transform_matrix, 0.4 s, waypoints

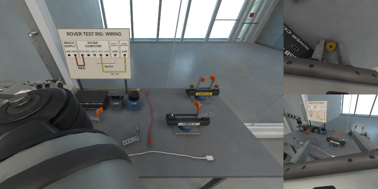R 400 -184 1150, 16 99 -7, 97 -14 20, 110. L 29 689 818, 0 0 -100, -100 -4 0, 34. Base. Head 52 38. Camera 93 68 1323, 49 62 -62, 79 -62 0
right matrix: -0.188 0.970 0.156 0.400 0.099 -0.139 0.985 -0.184 0.977 0.200 -0.070 1.150; gripper: 0.110
left matrix: 0.042 -0.999 0.000 0.029 -0.999 -0.042 -0.002 0.689 0.002 0.000 -1.000 0.818; gripper: 0.034
base: 0.000 0.000 0.000
head: 0.906 0.663

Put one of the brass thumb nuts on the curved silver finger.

left matrix: 0.042 -0.999 0.000 0.030 -0.999 -0.042 -0.002 0.688 0.002 0.000 -1.000 0.824; gripper: 0.000
